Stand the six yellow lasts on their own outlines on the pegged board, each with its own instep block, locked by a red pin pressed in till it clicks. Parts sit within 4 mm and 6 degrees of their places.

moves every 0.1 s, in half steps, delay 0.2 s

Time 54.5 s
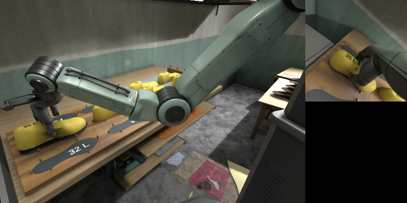C529 R405592370500600500430500571039t520527649i531583650m508586650r486552568e511561361

hold
R503494500
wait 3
R500502500503498498500
R498508501505498493500
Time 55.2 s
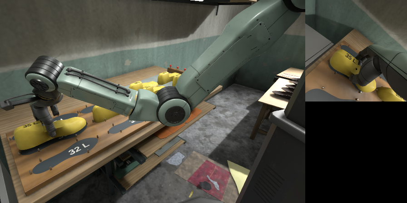C529 R406591370500600500430500571039t520527649i531583650m508586650r486552568e511561361

R498512501
R500512500
R503514500
R502512499
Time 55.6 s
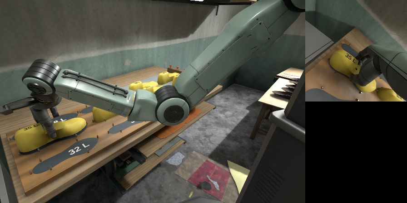C529 R405594370503600502429501571039t520527649i531583650m508586650r486552568e511560360

hold
R500500500
hold
hold
